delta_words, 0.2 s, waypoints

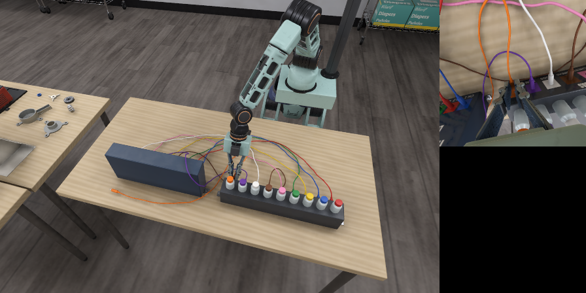R 33 876 605, -8 96 -28, 96 1 -27, 11. Base. Camera 936, -2 75 66, 100 3 0

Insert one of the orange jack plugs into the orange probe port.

R left 3 near 10 tipaway 0 close 11 B500500500
